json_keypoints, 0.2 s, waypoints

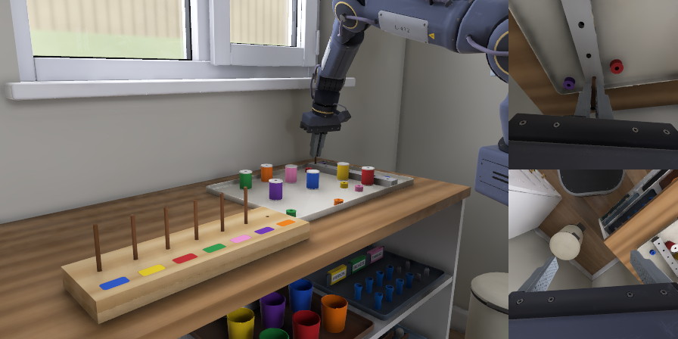R 377 -10 292, 0 0 -100, 0 100 0, 110. L 659 389 57, 24 9 -97, -36 93 0, 6. Base. Camera -527 665 289, 97 -8 -23, -8 -100 0
{"right": {"points": [377.4, -9.4, 411.6, 377.1, -74.6, 291.7, 377.1, 55.4, 291.5]}, "left": {"points": [630.7, 377.8, 173.3, 654.7, 401.1, 57.3, 664.2, 376.5, 57.3]}, "base": [0.0, 0.0, 0.000]}

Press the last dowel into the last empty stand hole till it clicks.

{"right": {"points": [376.7, -9.6, 411.2, 376.6, -74.7, 291.2, 376.5, 55.3, 291.1]}, "left": {"points": [631.1, 376.9, 182.2, 655.6, 397.7, 66.2, 663.0, 379.1, 66.2]}, "base": [0.2, 0.0, -0.001]}
